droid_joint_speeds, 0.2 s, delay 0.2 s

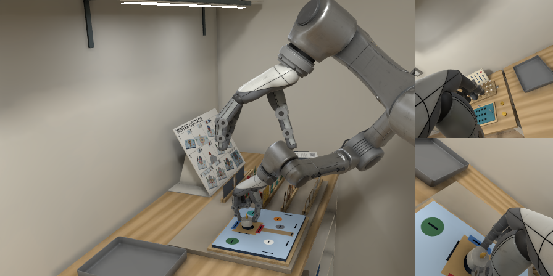R joints 23 27 -41 98 4 -80 64, 632 -207 864, -3 1 -100, 96 -28 -3, 18, tips 15 27 134, 17 74 136, 7 47 72, -11 45 64. L joints 56 66 -35 133 61 -96 68, 589 252 1248, 0 0 -100, -100 0 0, 104, tips 9 10 133, 25 -112 135, 6 -113 135, -11 -113 131. Torso joints 850. Base. Camera 575 996 1465, 14 -95 -27, -99 -13 -3

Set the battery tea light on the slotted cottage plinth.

[-0.01, 0.00, 0.00, 0.00, -0.01, 0.00, 0.00, 0.97, 0.000, 0.000, 0.000, 0.000, 0.000, 0.000, 0.000, 0.000, 0.000, 0.000, 0.000, 0.000, 0.00, 0.00, 0.00, 0.00, 0.00, 0.00, 0.00, 0.00, 0.000, 0.000, 0.000, 0.000, 0.000, 0.000, 0.000, 0.000, 0.000, 0.000, 0.000, 0.000, 0.000, 0.000, 0.000, 0.00]
